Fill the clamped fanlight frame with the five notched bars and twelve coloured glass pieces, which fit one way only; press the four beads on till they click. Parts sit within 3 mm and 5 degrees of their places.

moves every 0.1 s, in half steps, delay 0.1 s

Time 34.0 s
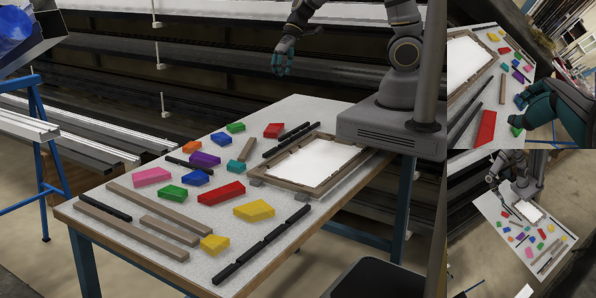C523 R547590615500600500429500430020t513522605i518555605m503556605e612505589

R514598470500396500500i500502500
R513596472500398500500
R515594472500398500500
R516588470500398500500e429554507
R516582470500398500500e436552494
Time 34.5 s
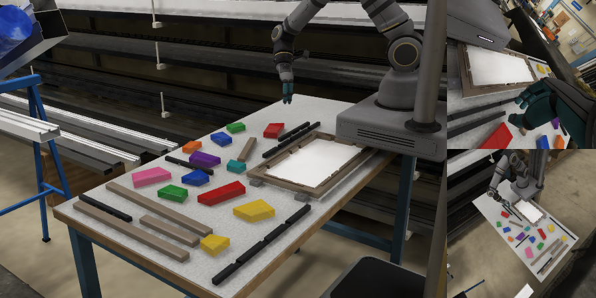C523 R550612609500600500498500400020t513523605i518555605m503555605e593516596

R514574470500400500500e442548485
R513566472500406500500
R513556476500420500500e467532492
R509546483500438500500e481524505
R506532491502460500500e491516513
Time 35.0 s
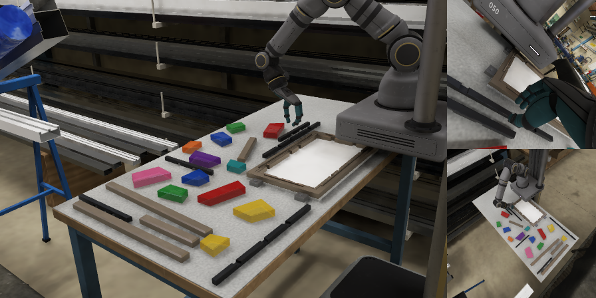C523 R553628603500600500565500424020t513523605i518556605m503555605e582526594

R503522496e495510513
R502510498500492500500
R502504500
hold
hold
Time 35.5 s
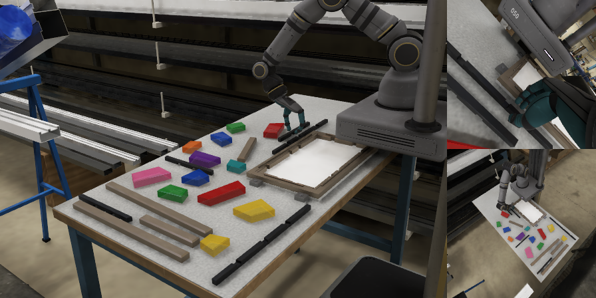C523 R553633601500600500578500437020t513523605i518556605m503555605e580528596

R502498502500502502500m500501500
R503490507500506502500t500495500i500506500m500506500
R505482517500514500500e517488517
R512476545500532500500i500504500e528486536
R519476573500554500500
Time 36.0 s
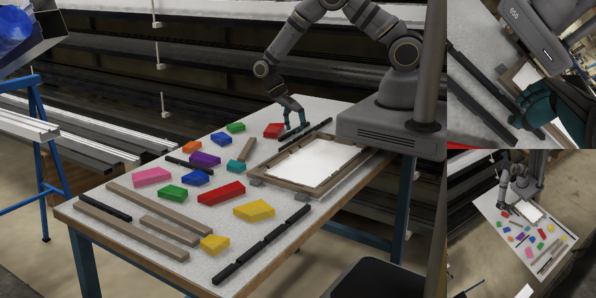C523 R554631602500600500576500434027t513520605i518560605m503560605e581528597

R527484603500576500500
R532492620500590500500
R536498631500598500500
R538500633500600500500
R538500633500600500500
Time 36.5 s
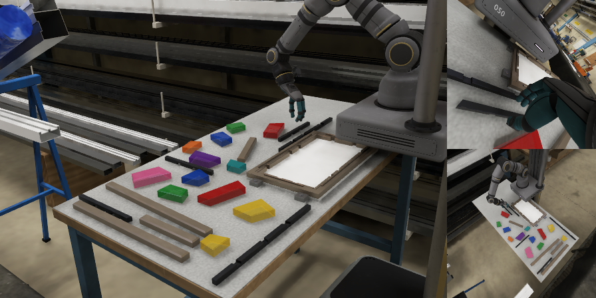C523 R559628623500600500531500405030t513518605i518561605m503561605e589527610

R538500633500600500500e540518556
R538498633500600500500
R538500633500600500500
R536498633502600500500
R536500633502600500500
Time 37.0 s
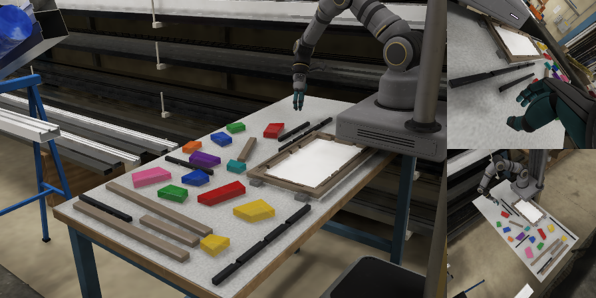C523 R568628654500600499450500413030t513518605i518561605m503561605e600531625

R536500633502602500500
R536500633502602500500
R536500633502602500500
R536500633502600502500e522522524
R536500633502600500500
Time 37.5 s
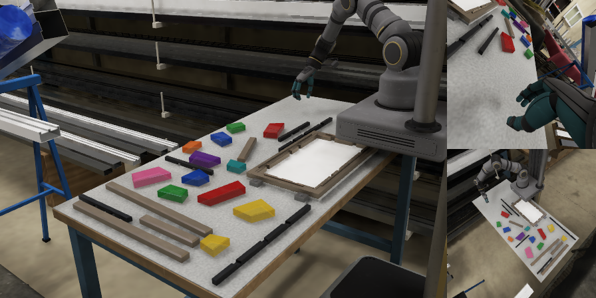C523 R575628680501600500407500464030t513518605i518561605m503561605e607535631

R536500633502600500500
R535500629502600500500
R531500624502596500500
R527502605502580500500
R519504581502562500500
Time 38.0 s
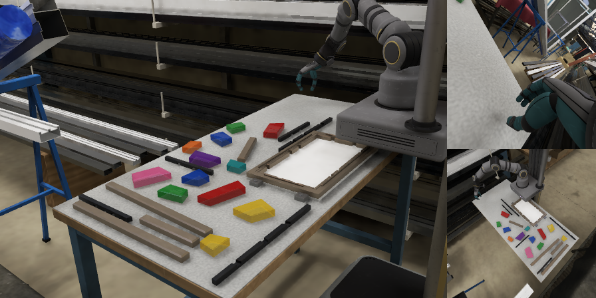C523 R583628708500600499407500537030t513518605i518561605m503561605e610541635

R511506551502538500500
R503506525502520498500
R499506508502508498500
R498502502
hold
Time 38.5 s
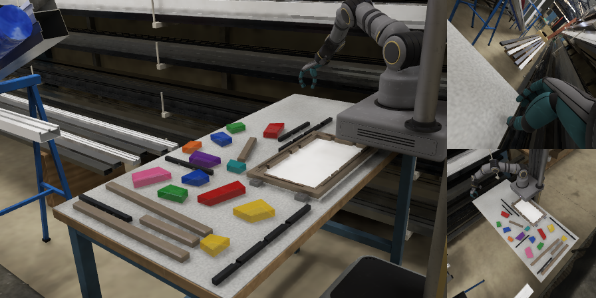C523 R586630719500600500422500563030t513518605i518561605m503561605e609545637

hold
hold
hold
B498504500
B493511500
B488520501
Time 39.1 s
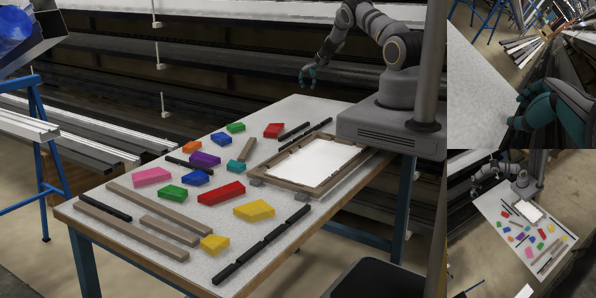C523 R585630719500600500422500563030t513518605i518561605m503561605e609545636

B483529501
B479537501
B474544501
B470549501
B467554501
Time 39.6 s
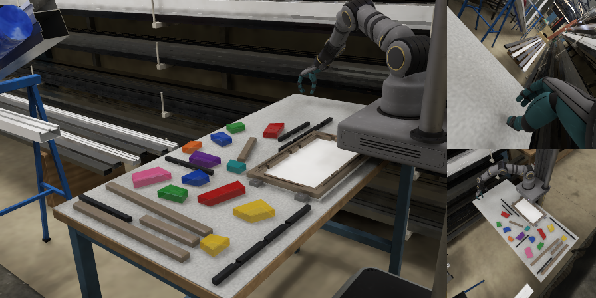C523 R581630699500600500422500563030t513518605i518561605m503561605e605545619

B465559502
B464562502
B463563502
B462563501
B463563501
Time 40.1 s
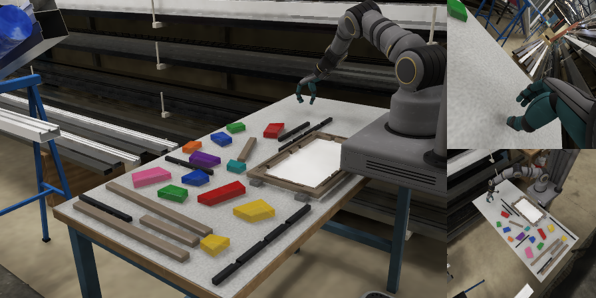C523 R574630663500600500422500562030t513518605i518561605m503561605e599545584

B464561502
B466557502
B468552501
B472547501
B476541501
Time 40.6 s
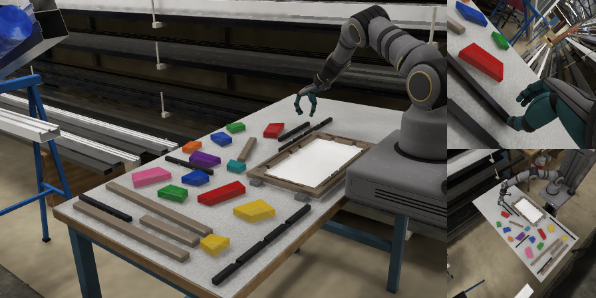C523 R568629626500600500422500562030t513518605i518561605m503561605e592545544

B481533501
B485525501
B490517500
hold
hold
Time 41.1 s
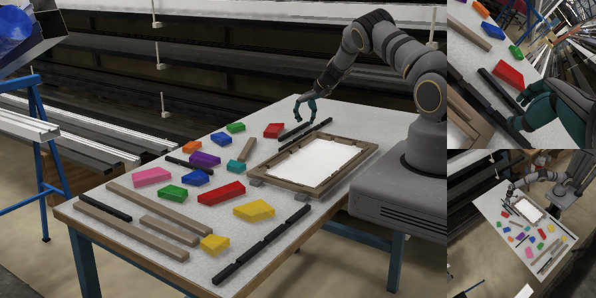C523 R565629613500600501421500562030t513518605i518561605m503561605e590545531

hold
hold
hold
hold
hold
R512502502
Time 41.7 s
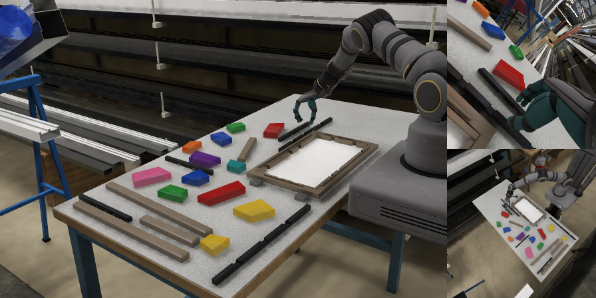C523 R565630613500600500421500562030t513518605i518561605m503561605e590545531

R524506504500502500500
R528512505
R522514504
R512512502500502500500
hold
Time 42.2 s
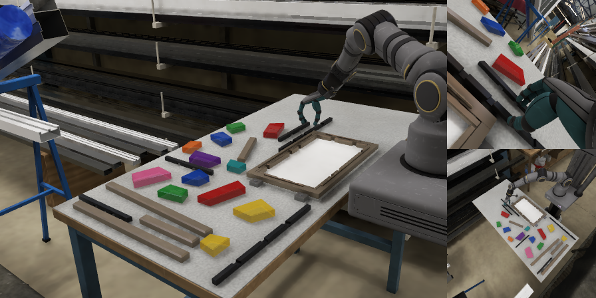C523 R569632614500600500422500563030t513518605i518561605m503561605e592546532

hold
hold
R502518500t500503500i500497500m500497500
R504536501t500505500i500495500m500495500
R504544499t500505500m500495500
R500536498498500500500t500505500i500495500m500494500
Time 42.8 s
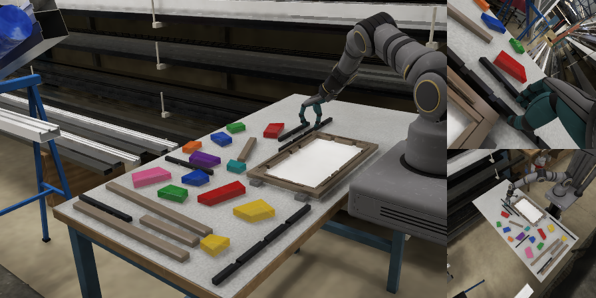C523 R570635614500600500422500563025t513520605i518558605m503559605e592548533

R500520500t500504500i500495500m500494500
Rt500504500i500495500m500494500
Rt500504500i500495500m500494500
Rt500505500i500495500m500494500
Rt500505500i500495500m500500499
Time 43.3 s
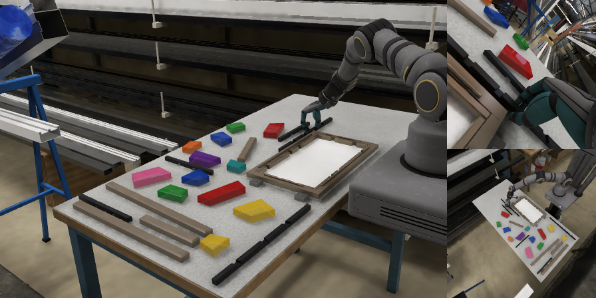C523 R570639614500600500422500563010t513527605i518550606m503550606e593551534

Rt500502499i500499499m500498499
Rt500507497i500496498m500496498
R500500500t501511496i499492497m500494498
Rt501514496i499491497m500494498
Rt501513496
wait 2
R500486500
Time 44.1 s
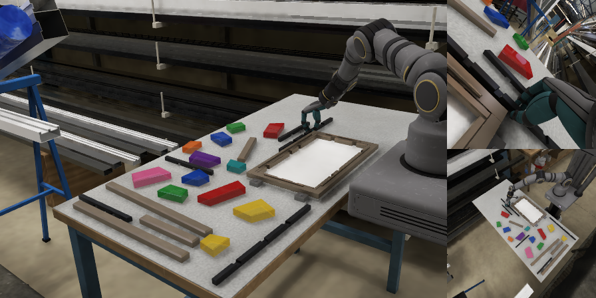C523 R570639614500600499422500563007t513529604i517548605m503549606e593551534

R500470500
R500446500
R499434496
R499432484
R501444462500500500500
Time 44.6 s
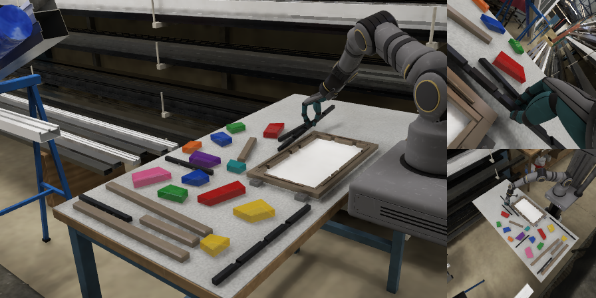C523 R570631614500600500422500563007t513529604i517549605m503548606e592547532

R504464427500502500500
R506482393e499408443
R505494365500502500500
R506498350500504500500
R507498345
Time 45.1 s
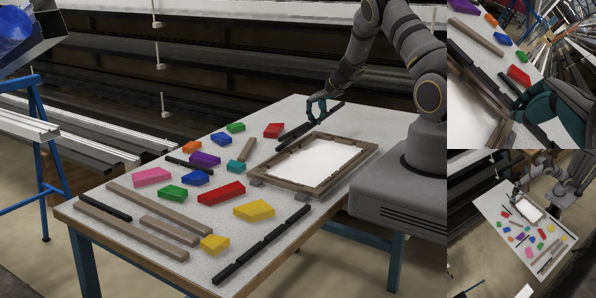C523 R571625595500600501423499564007t514528605i517549605m503547605e592529523

R507500343498504500500
R507500345
R506502350
R506504373498502500500
R505510399t499514495m501496498
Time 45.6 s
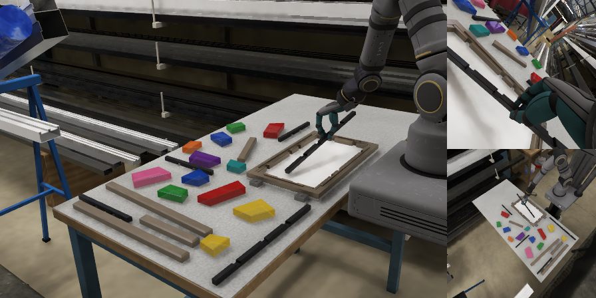C523 R572625562500600501425499566007t513528605i517549605m503548605e597513507

R504514438
R502518468
hold
hold
hold
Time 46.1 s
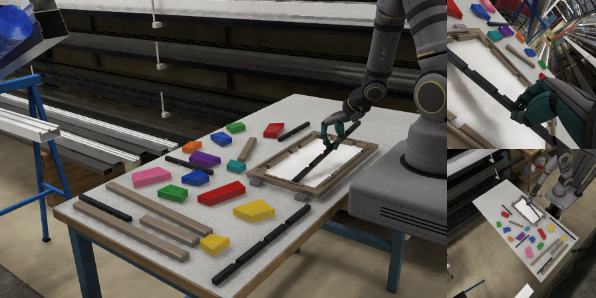C523 R573628551500600501426499567007t512529604i517549605m504548605e598510502

hold
R496504499495498505500
R496508499490496510500t502513496
R496514499485496515500
R496520497484494517500
R496526497484494517500
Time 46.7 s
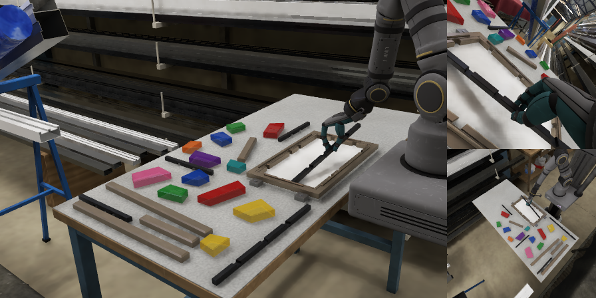C523 R573629551494600495425499566007t510529604i517549605m504548605e598512505

R496528497484494517500t505514495
R496528497
R495524495
R495522495
R494518497
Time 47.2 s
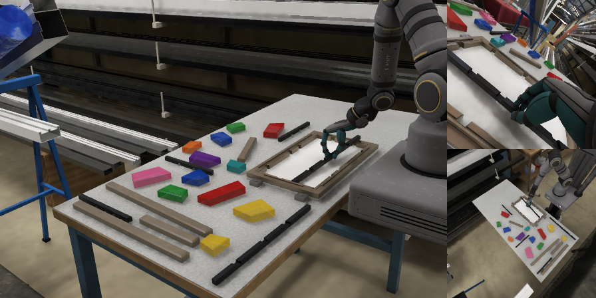C523 R573635551485598487423497564007t511529604i517549605m504548605e598517513

R496518497
R496516499
R498512500
hold
Ri500491496m500498499
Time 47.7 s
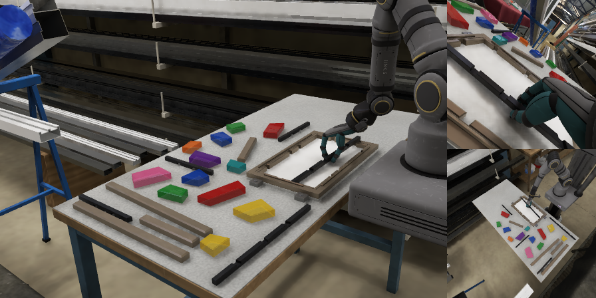C523 R572638550485598487423497564000t514535602i517546604m504545604e597520516

Rt500506498i500494497m500497499
Rt500504499i500494498
Rt500505498i500495499m500499500
Rt500506498e474506497
Rt500507498i499494498e447512490
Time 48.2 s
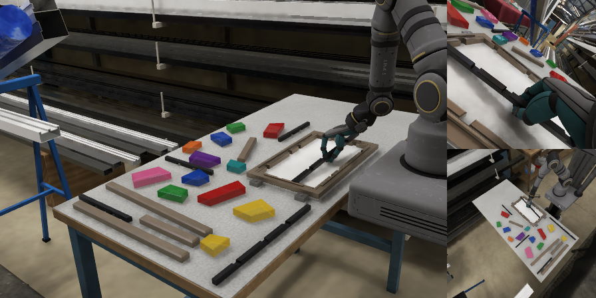C523 R572638550485598487423497564000t514536602i518545604m504543603e597520516

Rm500499500e426518484
Re420524481
Rt501507497i500493497e417530476
Re415538474
Re412546469
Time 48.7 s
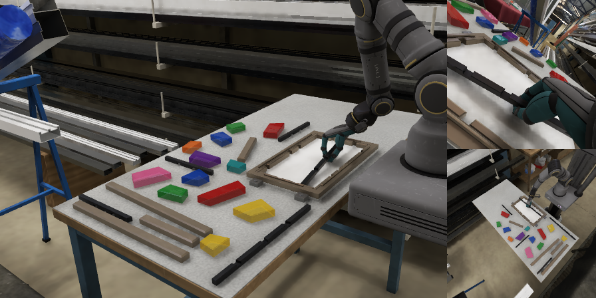C523 R572638550485598486423497564000t513537602i518545604m504542604e583524513

Rm500499500e413556467
Re413566463
Re418576462
Rt502507498e422584459
Re429594456
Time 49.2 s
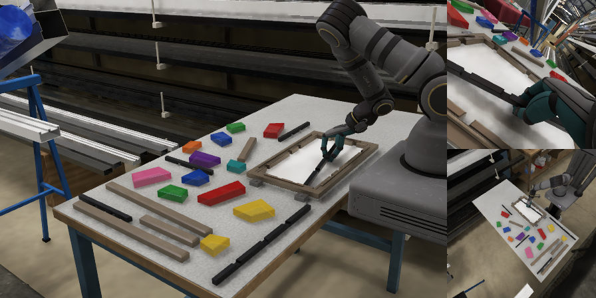C523 R572638550485598486423497564000t513537602i518544604m504542604e564536505

Re434602451
Rt501503499i499497499e456586463
R500502500t500500499i500501500m500501500
R500494500t500499500
R500480502t500498500i500501500m500502501
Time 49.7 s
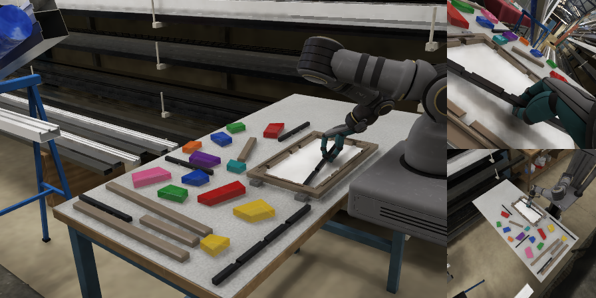C523 R572638550485598486423497564000t513535603i518546605m504542604e552554497

R496462499t500498500i500502500m500503500
R490450498t500497500i500503500m500504500e497476473
R471454492t500489501i500510500m500513501
R441468487502500498500t500482501i500515500m500515501
R410484473503500496500t500481501i500515500m500512501
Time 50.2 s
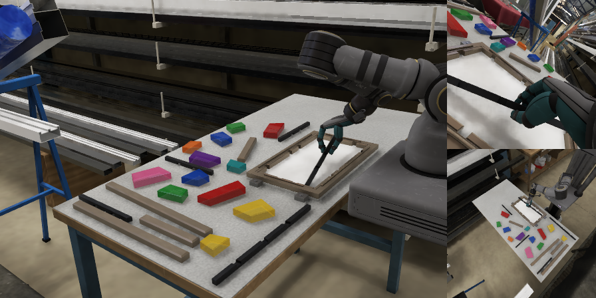C523 R569630550485598487423497564014t513527604i518554605m504552605e551550492

R384494458505500495500t500488500i500506500m500507500
R371498439505500495500t500499500i500499500m500503500e501474366
R369498426505500495500t500504500e512478360
R376498411505500495500
R384498403505502495500
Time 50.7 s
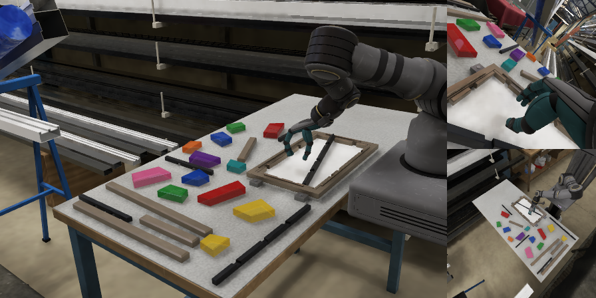C523 R544629539489599490423498564033t513516604i518561605m504561605e550544468

R395500390505502495500
R404500382505502497500
R418500373505500497500e571480395
R430500367505500497500e577478407
R443500359505500495500e582470424
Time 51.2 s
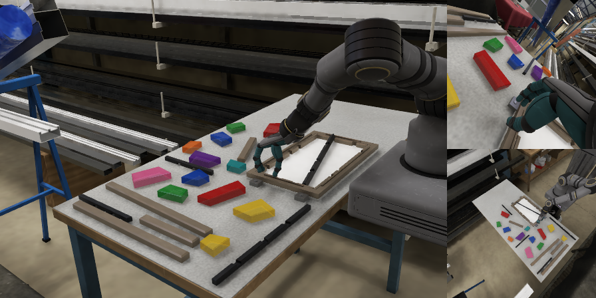C523 R523629514493600494424499565031t513517604i518561605m504561605e562538442

R456498355503500494500
R471498352503500494500
R483500352503500494500
R497500353505500495500
R509500357505500495500
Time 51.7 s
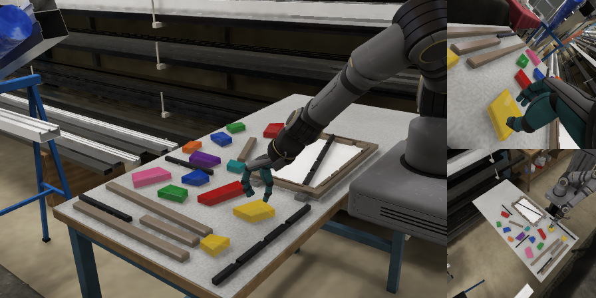C523 R515629479497600498424499565031t513517604i518561605m504561605e581526433

R516502373505500495500
R519508398
R517516434501500496500
R511522465e501514482
R504520489
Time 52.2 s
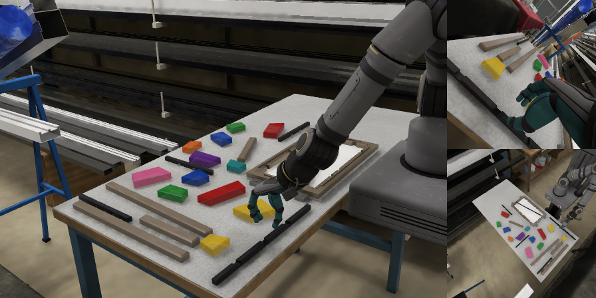C523 R518631459499600500424499565031t513517604i518561605m504561605e586520436

R502512498
hold
hold
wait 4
R499498504
hold
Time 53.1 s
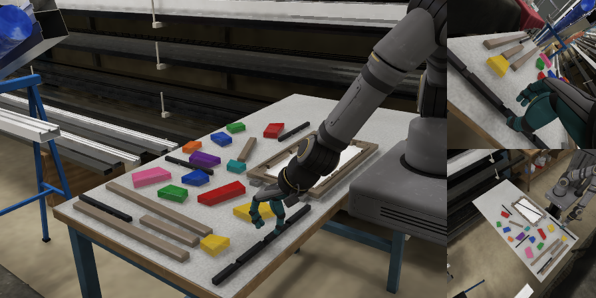C523 R519633458500600500424500565031t513517604i518561605m504561605e585522434

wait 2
R503518505t500503500i500498500m500497500
R505536507502502500500t500504500i500496500m500496500
R505542505t500504500m500496500
R502532502t500504500i500497500m500496500
R500518502t500504500i500497500m500496500
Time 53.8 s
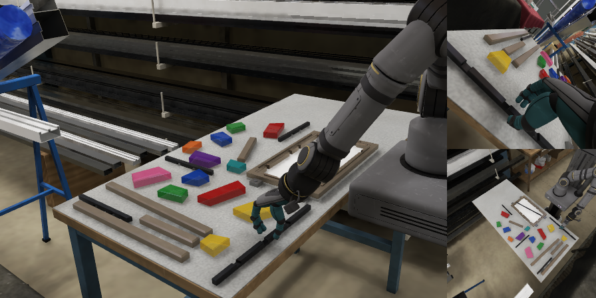C523 R519637458500600501424499565025t513520604i518558605m504558605e584527430

Rt500504500i500497500m500496500
Rt500504500i500496500m500495500
Rt500504500m500496500
Rt500504500i500496500m500495500
Rt500504500i500496500m500495500
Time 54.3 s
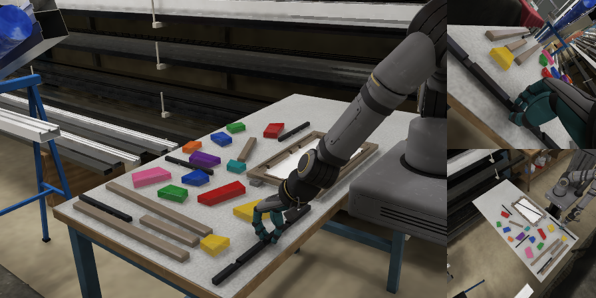C523 R519640458500600501424499565013t513526605i518553605m504551605e584529428

Rt500505500i500496500m500495500
Rt499500500i500496501m500501500
Ri500496500
Rt500507498i499498499m500496498
Rt501513496i499495497m500494498
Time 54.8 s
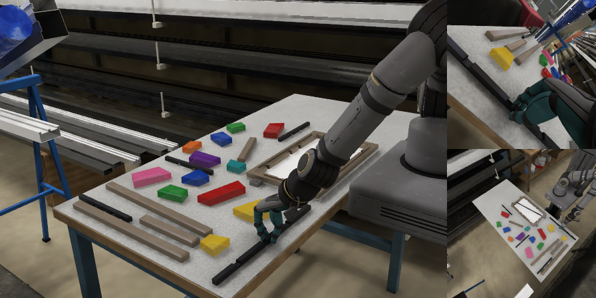C523 R519640458500600501424499566010t513527605i518549606m504550606e584529428

Rt502517495i499493497m500493498
Ri500492497
Rt501515495
hold
R500498502
R500484502
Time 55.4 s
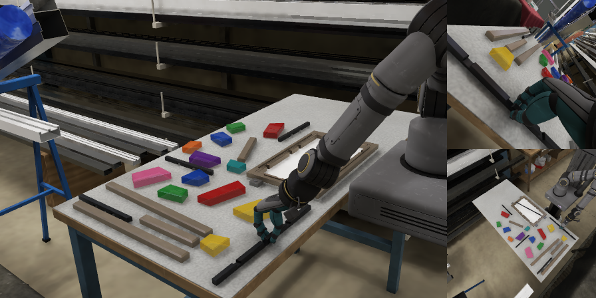C523 R519640458500600501424499565007t513529605i518549605m504549606e584529428

R500468502
R501446504
R500434510
R494440533
R488456563500498500500
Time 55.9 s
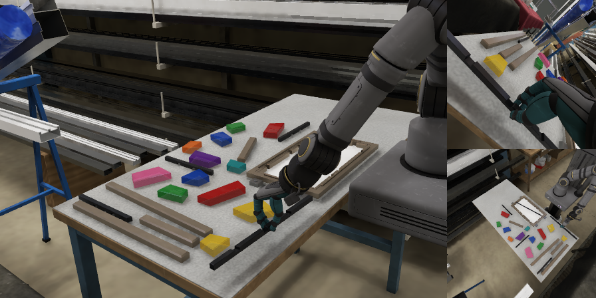C523 R519631459500600501424499565007t513529605i518549605m504549606e586522434

R485476603
R487490634
R495496654500498500500e462550466
R506498662e449570460
R518496662500496502500e433576475
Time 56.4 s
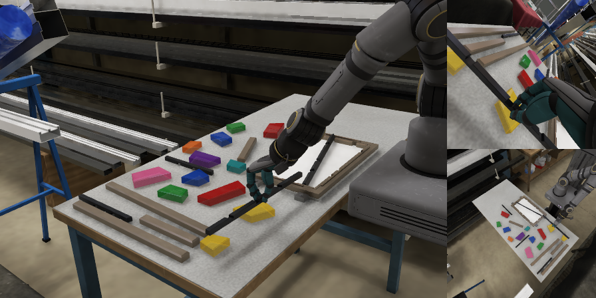C523 R517627483501600500424500565007t513529605i518549605m503549606e582521438

R528496662e422572504
R541496660
R552496656500498500500
R565498651500496500500
R576498647
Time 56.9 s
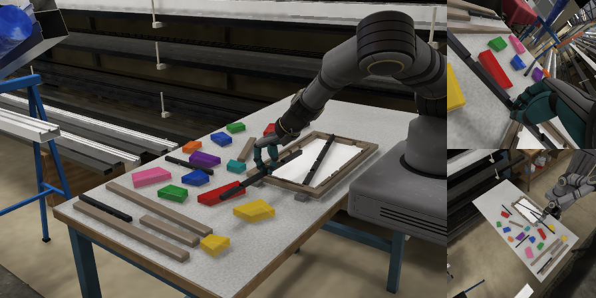C523 R525627518500600500422500563007t513529605i518549605m503549606e566535439

R587500641
R599498635502498500500
R609500624
R611498613
R601502590500498500500e484526615
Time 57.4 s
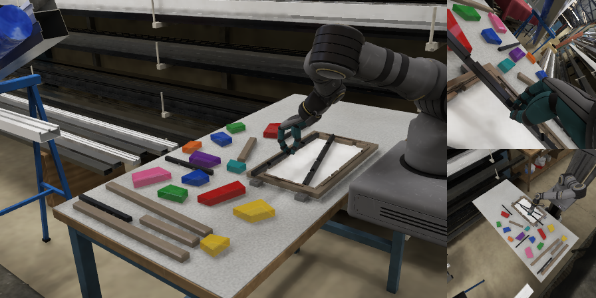C523 R545627547500600500421500561007t513529605i518549605m503549606e552542463

R585506569e492526594
R555512541
R530516522t502514495m500493496
hold
R504506501
